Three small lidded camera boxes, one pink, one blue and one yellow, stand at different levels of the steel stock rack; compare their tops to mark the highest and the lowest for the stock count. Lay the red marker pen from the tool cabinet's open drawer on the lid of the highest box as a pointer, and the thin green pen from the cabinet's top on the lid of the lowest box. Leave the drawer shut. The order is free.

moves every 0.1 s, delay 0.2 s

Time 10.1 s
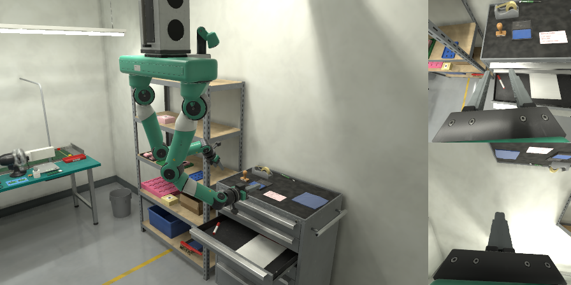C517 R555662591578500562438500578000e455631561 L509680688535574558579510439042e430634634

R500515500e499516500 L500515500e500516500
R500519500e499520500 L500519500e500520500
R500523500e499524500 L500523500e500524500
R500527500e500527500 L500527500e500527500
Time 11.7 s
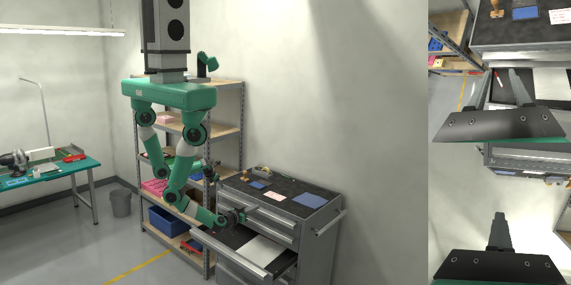C517 R555692591578500562438500578000e456661561 L509710688535574558579510439042e430664634

R500530500e500529500 L500530500e500529500
R500529500e500529500 L500529500e500529500
R500529500e500529500 L500529500e500529500
R500528500e500529500 L500528500e500529500
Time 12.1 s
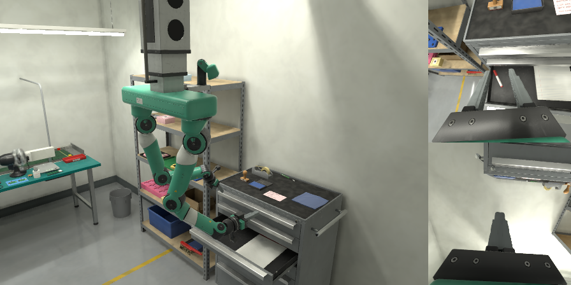C517 R555701591578500562438500578000e456670561 L509719688535574558579510439042e430673634

R500528500e500529500 L500528500e500529500
R500529500e500529500 L500528500e500529500
R500528500e500529500 L500528500e500529500
R500530500e500529500 L500530500e500529500
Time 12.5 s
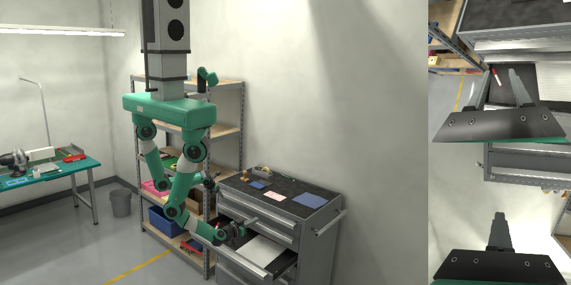C517 R555711591578500562438500578000e456679561 L509729688535574558579510439042e430681634

R500530500e500529500 L500530500e500529500
R500530500e500529500 L500530500e500529500
R500528500e500529500 L500528500e500529500
R500529500e500529500 L500529500e500529500
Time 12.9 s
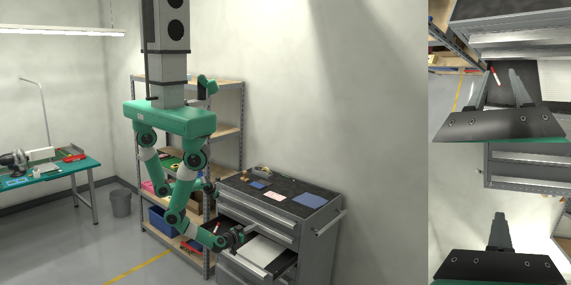C517 R555719591578500562438500578000e456688561 L509737688535574558579510439042e430690634

R500529500e500529500 L500529500e500529500
R500528500e499529500 L500528500e500529500
R500528500e500529500 L500529500e500529500
R500529500e500529500 L500529500e500529500
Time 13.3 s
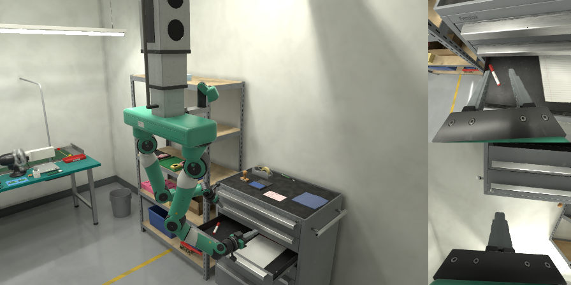C517 R555728591578500562438500578000e456696561 L509746688535574558579510439042e430699634

R500530500e500529500 L500530500e500529500
R500530500e500529500 L500529500e500529500
R500528500e500529500 L500528500e500529500
R500529500e500529500 L500528500e500529500
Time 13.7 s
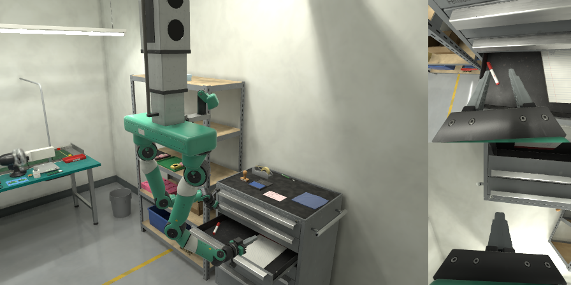C517 R555737591578500562438500578000e456705561 L509755688535574558579510439042e430708634

R500529500e500529500 L500529500e500529500
R500529500e500529500 L500529500e500529500
R500528500e500529500 L500529500e500529500
R500528500e500529500 L500529500e500529500
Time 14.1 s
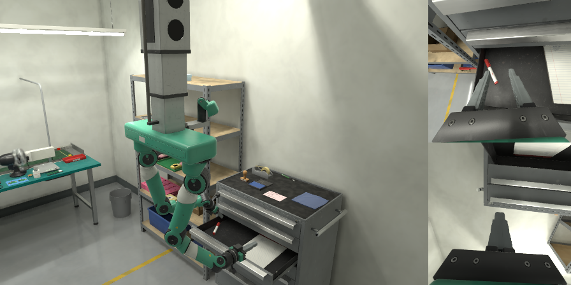C517 R555747591578500562438500578000e456714561 L509764688535574558579510439042e430717634

R500529500e500529500 L500529500e500529500
R500528500e499529500 L500528500e500529500
R500525500e498529500 L500525500e500529500
R500521500e497526501 L500521500e500528500
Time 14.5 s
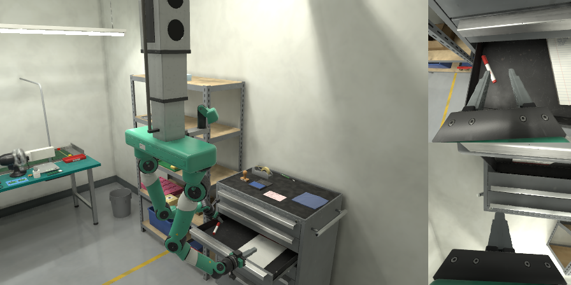C517 R555755591578500562438500578000e456723561 L509773688535574558579510439042e430726634

R500517500e497521501 L500516500e500522500
R500512500e498514500 L500512500e500515500
R500507500
hold
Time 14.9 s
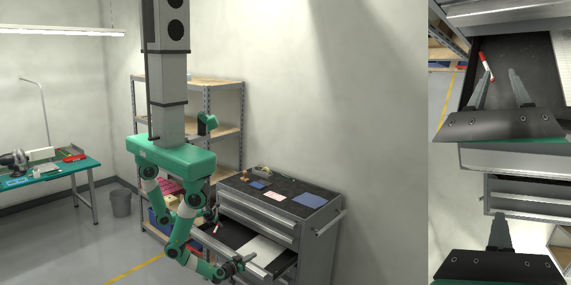C517 R555761591578500562438500578000e455730561 L509779688535574558579510439042e430733634

hold
hold
R498504501499497501500 L499504506500497499500
R495508501498493502500 L499508513500493499500
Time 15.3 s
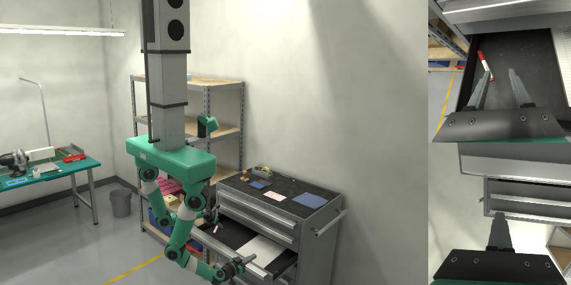C517 R555762591578500562438500578000e455731561 L509780688535574558579510439042e430734634

R491514500497487504500 L498514523499488497500
R487517498497483506500 L497519530499484497500
R483520494496479509500 L496521533499483496500
R478522490495477511500 L495520534499482496500
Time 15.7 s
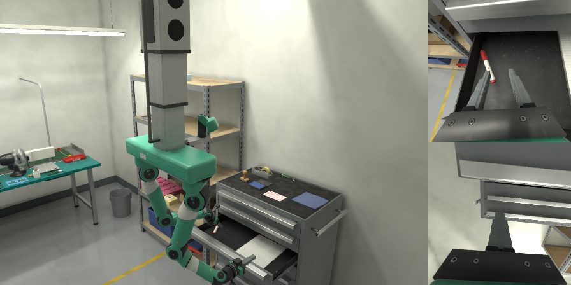C517 R553765591571504570430500572000e459732564 L509783694531573561584508447042e433733636

R472527485492475513500 L494519531499483495500
R469532481491474515500 L494517529499484495500
R471539482489475517500 L493515524500487496500
R478542485489477517500 L494513518500490496500
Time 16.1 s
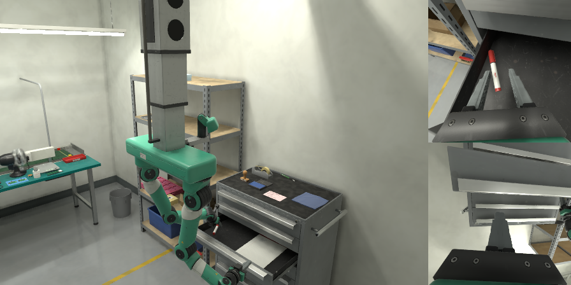C517 R544773587548518586414494550000e470734565 L507790705522573565594503465042e440731640

R489539493490482515500 L495509512
R497532500492488511500 L496506507500496498500
R501521503 L498503504
R501511503497497503500
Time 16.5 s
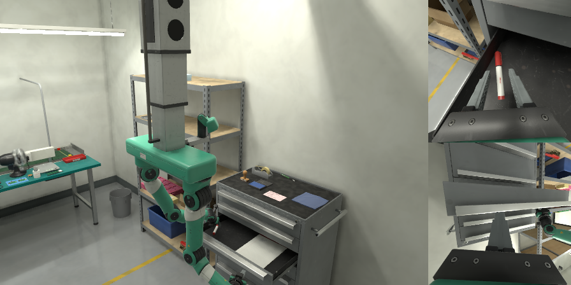C517 R540784585530531590408485535000e479736558 L506792709520572566596500471042e442729642

hold
hold
hold
L500505500
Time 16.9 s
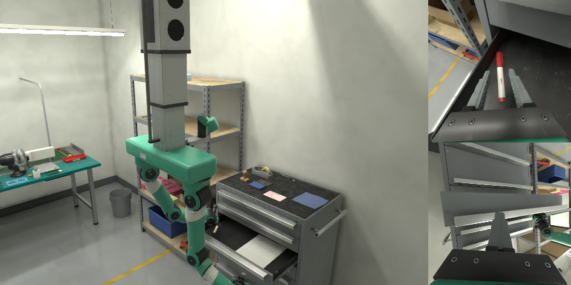C517 R541787585526534590407484533000e481736556 L506793709519572567596500472042e442729642

L500510499
L500513499
L500514499
L500512500
L500511500
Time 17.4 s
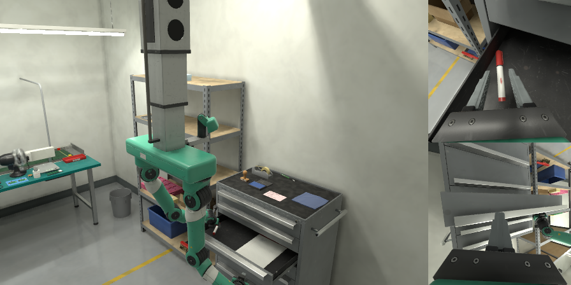C517 R541787585526534590407484533000e481736557 L506796709519572567596500472042e443728643

L500508500
L499506500
hold
hold
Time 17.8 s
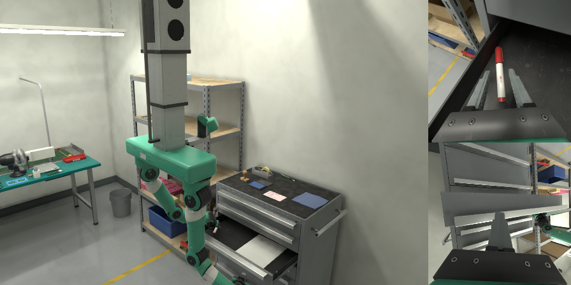C517 R541787585526534590407484533000e481736557 L506799709519572567596500472042e445728643

hold
L500500500500500500460
L500500500500500500460
L500500500500500500460
L500500500500500500464
